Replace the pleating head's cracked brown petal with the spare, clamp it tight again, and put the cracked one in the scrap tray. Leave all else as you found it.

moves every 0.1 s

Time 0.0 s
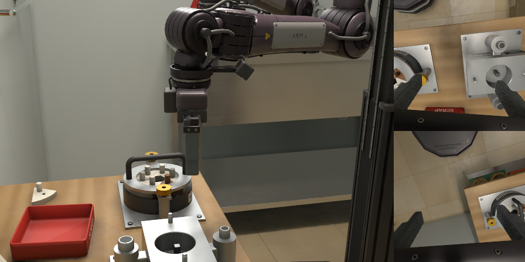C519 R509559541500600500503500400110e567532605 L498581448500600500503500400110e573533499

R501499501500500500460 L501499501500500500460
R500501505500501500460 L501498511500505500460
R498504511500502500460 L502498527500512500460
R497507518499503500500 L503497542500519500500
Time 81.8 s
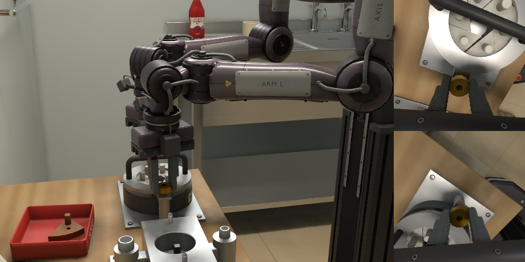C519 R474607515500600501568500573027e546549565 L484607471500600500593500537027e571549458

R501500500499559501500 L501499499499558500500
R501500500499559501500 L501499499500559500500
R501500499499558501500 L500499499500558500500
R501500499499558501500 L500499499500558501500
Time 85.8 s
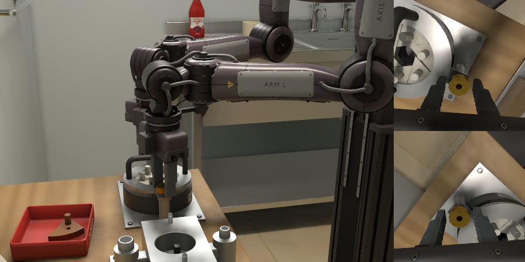C519 R474607515499600500590501456040e547549566 L484607471500600500563500422040e572549457

R501499500500442500500 L501500501500442500500
R501499500501442500500 L501500501500442500500
R501499500501441500500 L501499500500441500500
R500499500500441500500 L501499500500441500500
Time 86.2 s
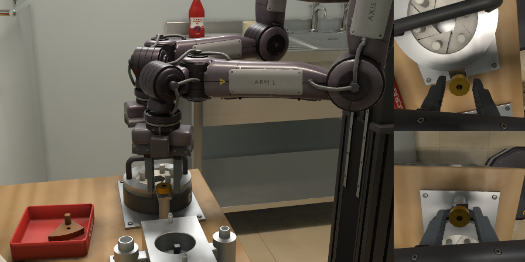C519 R474607515499600500590501543040e543548564 L484607471500600500600500501040e568548458

R501500500500442499500 L500499500500442500500
R501499500501442500500 L501499500500442500500
R501499500501442500500e493499497 L501499500500442500500e493499503
R501499501500442500500e500500498 L501500501500442500500e499500501
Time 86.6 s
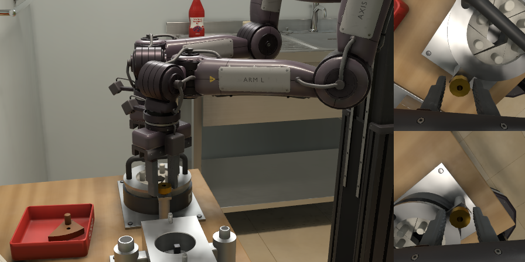C519 R474607515499600500523500597040e539548562 L484607471500600500563500578040e564548460

R502499500500442500500e500500499 L502500500500442500500e500500500
R502499500500441500460e499500500 L502499500501441500460e500500501
R501500500501441500500e498500499 L501499499501441500500e497499502
R500500500501446500500e498500500 L501499500500445500500e495499503
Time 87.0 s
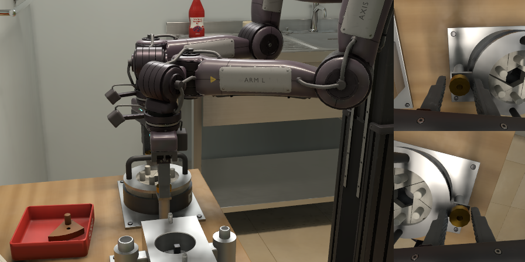C519 R474607515499600500439499579028e540548562 L484607471500600500479500598037e564548460

R500499500500467500500 L500499500500467500500
R501499500500488500500 L500499500500489500500
hold
hold
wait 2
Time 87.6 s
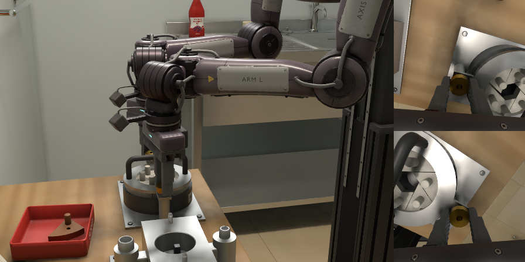C519 R474607515499600500425499566027e539548562 L484607471500600500460500591027e563548461

R501499500500525500500 L500499500500525500500
R501499500499550500500 L500500500500550500500
R501499500499558500500 L500500500500559500500
R501499500500559500500 L500500500500559500500
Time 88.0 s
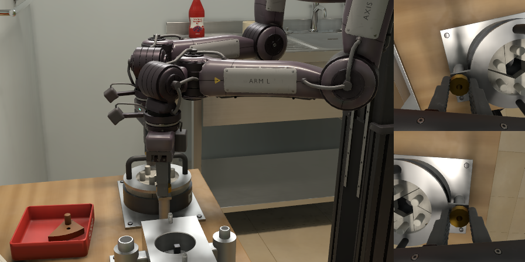C519 R474607515499600500474500596027e543548564 L484607471500600500518500598027e566548459

R501499500499560500500 L500499500500559501500
R501499500499559500500 L500499500500559501500
R501499500499559500500 L500499500500558500500
R501499500499559500500 L500499500500558501500
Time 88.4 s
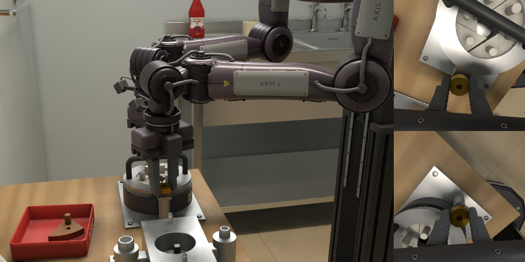C519 R474607515500600500559500580027e547549565 L484607471501600500588499547027e571548457

R501499500499559500500 L500499500500558501500
R501499500499559501500 L500499500500558501500
R501499500499558501500 L500499500500558501500
R501499500499558501500 L500499500500559501500
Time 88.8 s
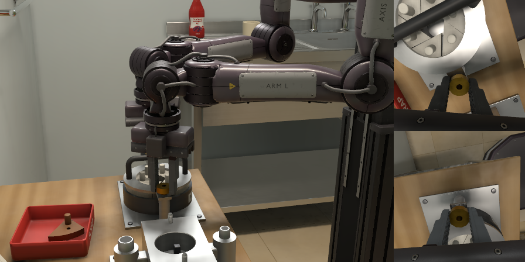C519 R474607515500600500600500503027e548549567 L484607471500600500592500461027e573549457

R500499500500558501500 L500499500500559501500
R500499500500559501500 L500499500500558501500
R500499500499559501500 L501499500500558501500
R500499500499558501500 L501499500500558501500
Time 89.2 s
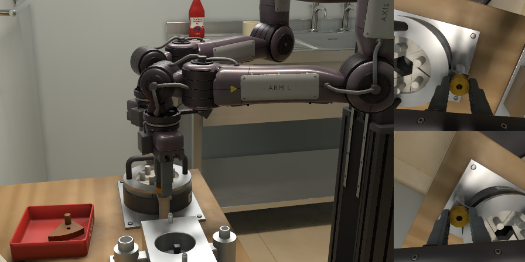C519 R474607515500600500565500424027e548549567 L484607471500600500526500403027e574549458

R500499500500558501500 L501499500500558500500
R500499500500558501500 L501499500500558500500
R500499500500558501500e490499491 L501499500500558500500
R500499500500559501500 L501499500500558500500e485499501
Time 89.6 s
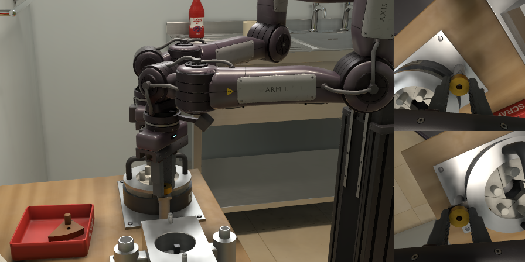C519 R474607515500600500481500402027e545548565 L484607471500600500441500419027e571548458

R500499500500559501500 L501499500500558500500
R500499500500558501500 L501499500500559500500
R500499500500558501500 L501499500500559500500
R501499500500558501500e496499492 L501499500500558500500e487499497
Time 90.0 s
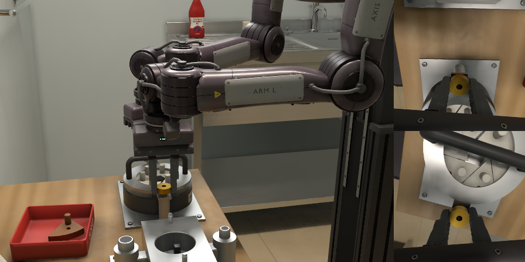C519 R474607515500600500412500453027e541548561 L484607471500600500400500495027e565548458

R501499500500558501500e500500496 L501499500500558500500e492499498
R501499500500559501500e501500498 L500499500500559500500e496500499
R501499500500559501500e500501498 L500499500500559500500e498501499
R501499500500559501513e500501499 L500499500500558500513e498501499
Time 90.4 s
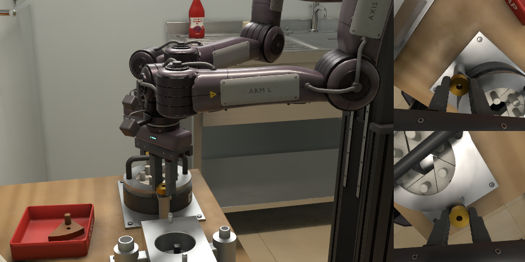C519 R474607515500600500408500540027e540548560 L484607471500600500434500575027e564548458

R501499500500559501500e501501499 L500499500500558500500e498500499
R501499500500550501500e501501500 L500499500500551501500e500501499
R501499500500509501500 L500499500500509500500
R501500501500465501500 L502500500500465500500
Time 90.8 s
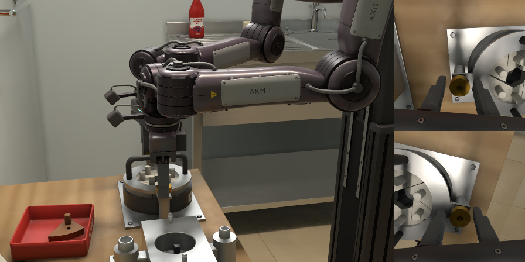C519 R474607514500600500444500583040e541548561 L484607470500600500485500599040e564548458

R501500501500445500500 L502499501500445500500
R501499501500441500500 L501499501500441500500
R500499501500441500500 L501500501500441500500
R500499501500442500500 L501500500500442500500
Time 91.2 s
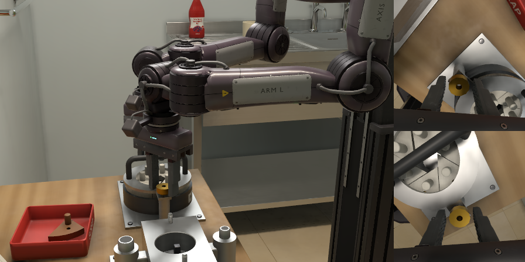C519 R474607515500600500401500511040e545549565 L484607471500600500415500552040e570548459

R501499500500442500500 L501499500500442500500
R501499500500442500500 L501499499499442500500
R501500500500442500500 L501500500499442500500
R501499500500442500500 L501500500500442500500
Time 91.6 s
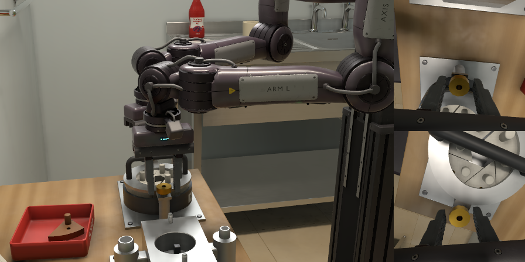C519 R474607515500600501429500429040e547549567 L484607471500600500406500466040e573549458

R501499500500442500500 L500499500500442501500
R501500500500442500500 L500499500500442500500
R501500500500442500500 L501499500500442500500
R501499500500442500500 L501499501500441500500
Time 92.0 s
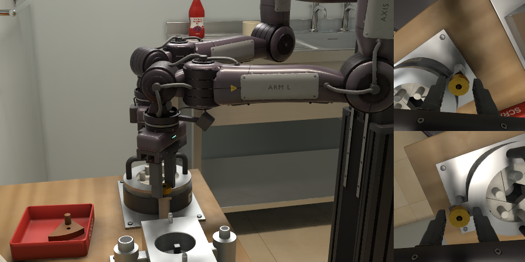C519 R474607515499600500511500401040e548549567 L484607471500600500467500405040e574549458

R501499500500442500500 L501500500500441500500
R501500500500442500500 L501500500500442500500
R500500500501442500500 L500499500500442500500
R500499500501442500500 L500499500500442500500
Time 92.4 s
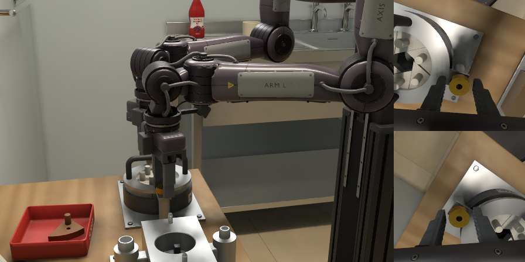C519 R474608515499600500584501446040e547549566 L484607471500600500554500416040e572549458

R501499500500441500500 L501500500500442500500
R501499500500441499500 L501499500500442500500
R501499500501442500500 L501499500500442500500
R501499500500442500500 L501499501500442500500
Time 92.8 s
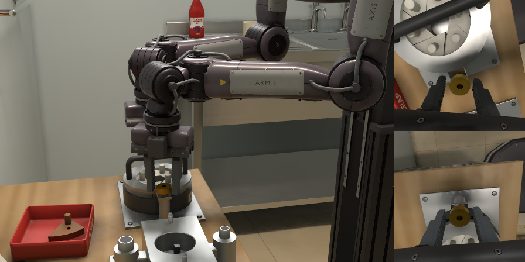C519 R474607515499600500595501532040e543548564 L484607471500600500599500489040e568548459

R501500501500442500500 L501499500500442500500
R501499500500442500500 L501499500500442500500
R501499500501442500500e491499497 L501500500500442500500e494499503
R501499500501441500500e498500499 L501500500500441500500e499500500
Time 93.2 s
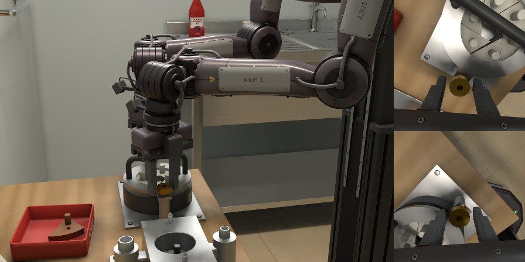C519 R474607515499600500534500594040e539548562 L484607471500600500571500570040e564548461

R502500500501441500500e499500499 L502499499500441500500e499500500
R501499500500442500460e499500500 L502499500500442500460e498499500
R501499500500442500500e498499500 L501499500500442500500e497499502
R501500500500445500500e499500500 L500499500500445500500e496499504
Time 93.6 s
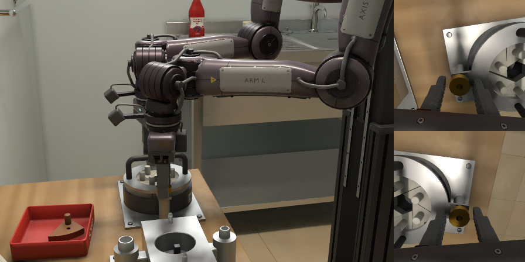C519 R474607515499600500448500585040e539548562 L484607471500600500489500599040e564548460

R500500500500466500500 L500499500500466500500
R501499500500489500500 L501499500500488500500
hold
R501499500500500500500
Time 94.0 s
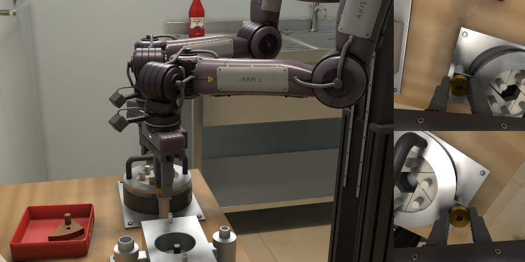C519 R474608515500600500425500566028e539548562 L484607471500600500460500591027e563548461

hold
hold
R501499500500525500500 L501500500500525500500
R501499500500550500500 L501500500500550500500
R501499500500558500500 L501500500500559500500
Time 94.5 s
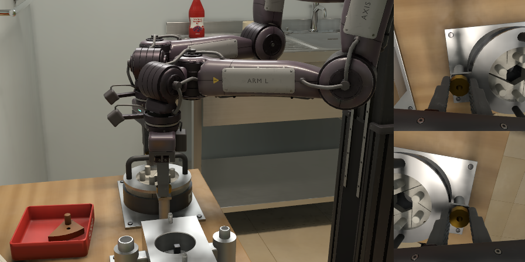C519 R474608515500600500464500593027e541548563 L484607471500600500507500600027e565548460

R501499500500559500500 L501500500500559500500
R501499500500559500500 L501500500500559500500
R501499500500559501500 L501500500500559500500
R501499500500559501500 L501500499500558500500
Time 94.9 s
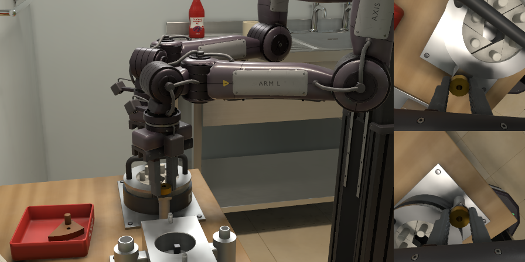C519 R474608515499600501550500587027e545548565 L484607471500600500582500557027e570548458

R501499500499559500500 L501500499500558500500
R501499500499559500500 L501500499500558500500
R501499500499559501500 L501500499500559500500
R501499500500558501500 L500500499500558500500
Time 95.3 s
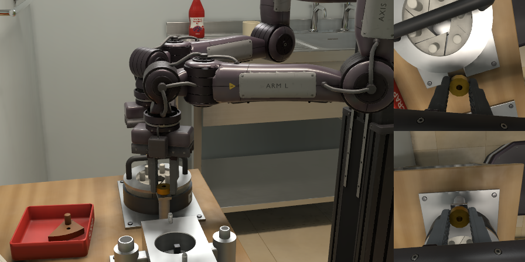C519 R474608515500600500599500514027e548549567 L484607471500600500596500471027e573549458

R501499500500558501500 L500500499500558501500
R501499500500558501500 L500500499500558501500
R500499500500558501500 L500500499500559501500
R500499500500558501500 L500500499500559501500
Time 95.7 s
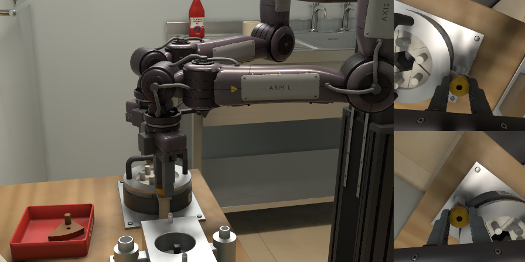C519 R474608515500600500573500432027e548549567 L484607471500600500537500407027e574549458

R500499500500558501500 L500500500500558501500
R500499500500559501500 L500500500500558500500
R500499500500559501500 L500500500500558500500
R500499500500558501500e490500491 L500500500500558500500
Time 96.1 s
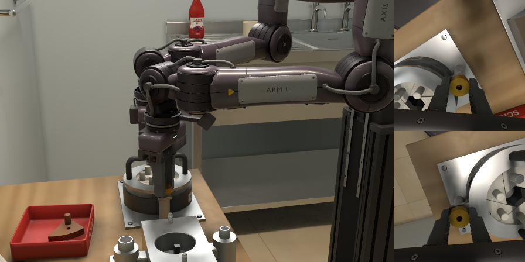C519 R474608515500600500493500400027e546549566 L484607471500600500451500413027e572549458

R500499500500558501500 L500500500500559501500e485499499
R500499500500559501500 L500500500500559501500
R500499500499559501500 L500500500499558500500
R500499500499558501500 L500500501499558501500
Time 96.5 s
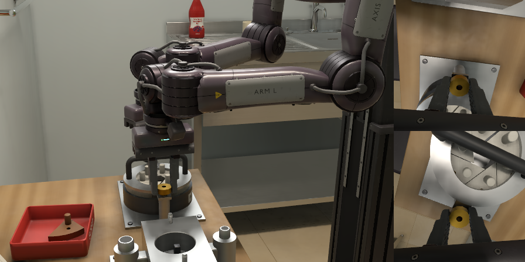C519 R474608515500600500417500444027e542548561 L484608471500600500401500484027e566548458

R500499501499558501500e496499492 L500500501500558501500e489499496
R500499501500559501500e500500497 L500500501500558500500e494499497
R500499501500559501500e501500498 L501500501500558500500e498499497
R501499501500558501500e501500498 L501500501500559500500e498500498
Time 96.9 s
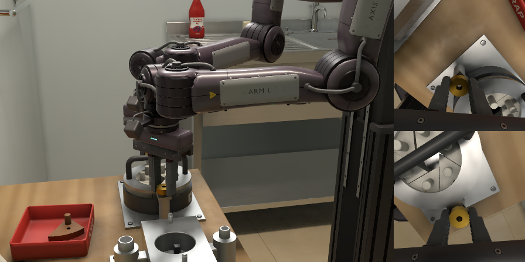C519 R474608515500600500404500529027e541548559 L484608471500600500426500567027e564548457

R501499501500558501513e500501500 L501500500500559500513e498500499
R501499501500559501500e500500499 L501500500500558500500e498500498
R501499501500551501500e501500500 L501500500500550500500e500500499
R501499501500509501500 L501500500500509500500
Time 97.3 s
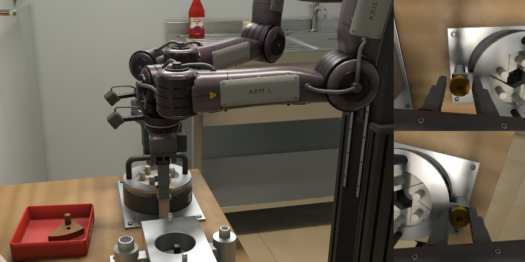C519 R474608515500600500450500586031e541548560 L484608470500600500491500600040e564548457

R501499501500464501500 L501499501500465501500
R501499500500445500500 L501499501500445501500
R501500501501441500500 L501499500500441500500
R500499501500441500500 L501499500500441500500
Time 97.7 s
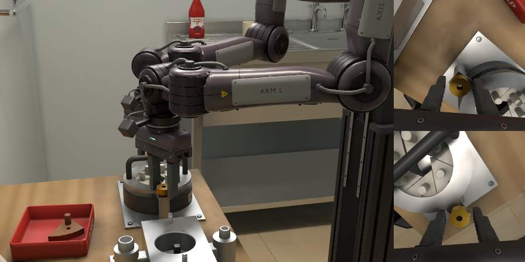C519 R474608515500600501402500522040e544548564 L484608471500600500421500561040e569548458

R501499500500442500500 L500499501500442500500
R501500500500442500500 L500499500500442500500
R501500500500442500500 L501499500500442500500
R501499500500442500500 L501500500500442500500
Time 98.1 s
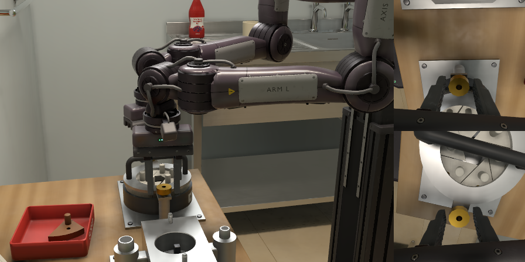C519 R474608515500600501422500438040e547548567 L484608471500600500403500477040e572548458

R501499500500442500500 L501500501500442500500
R501499500500442500500 L501499500499441500500
R501500500500441500500 L501499500499441500500
R501500500500441500500 L500499500500442500500
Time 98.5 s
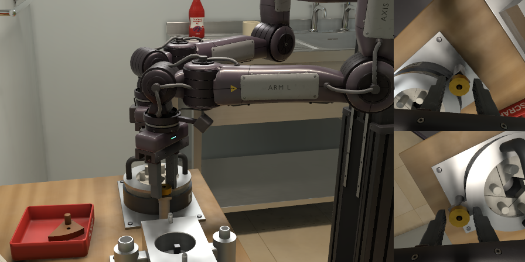C519 R474608515499600500500500400040e548548567 L484608471500600500457500409040e574548457

R501499500500442500500 L500499500500442501500
R501499500500442500500 L501500500500442500500
R501499500501442500500 L501500500500442500500
R501500500501442500500 L501499501500442500500
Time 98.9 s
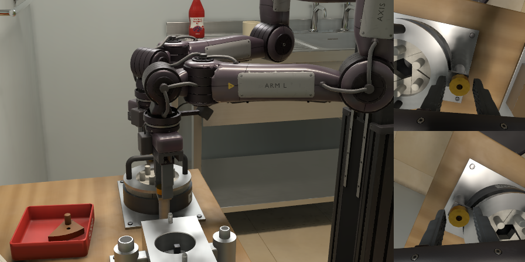C519 R474608515499600500578501437040e548548567 L484608471500600500544500410040e573548458

R500500500500441499500 L501499500500441500500
R500499500500442499500 L501499500500442500500
R501499500500442500500 L501499500500442500500
R501499500500442500500 L501500500500442500500
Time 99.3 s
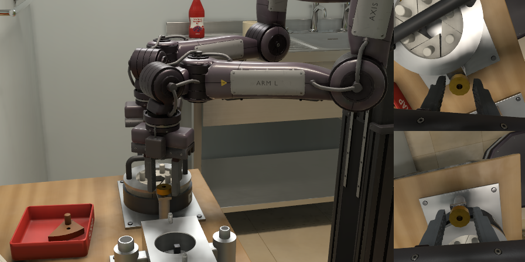C519 R474608515500600500598500522040e544548565 L484608471500600500598500478040e569548459

R501499500500442500500 L501500500500442500500
R501500500501442500500 L500499500500442500500
R501500500501442500500 L501499500500442500500e489499505
R501499501500442500500e493499498 L501499500500442500500e494499502
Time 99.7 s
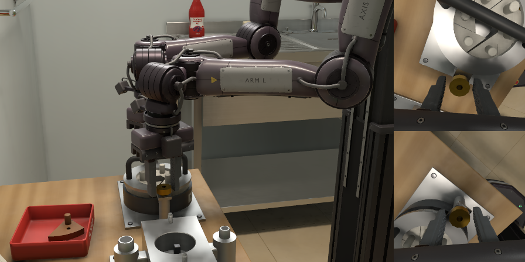C519 R474608515499600500544500590040e539548563 L484608471500600500578500562040e564548461

R501499500500442500500e500500500 L501500500500442500500e498500500
R502499500500441500500e500500500 L501499500500441500500e498500500
R502499500500441500460e499500500 L502499499500441500460e498500500
R501499500500441500500e498499500 L501499499500441500500e497499502
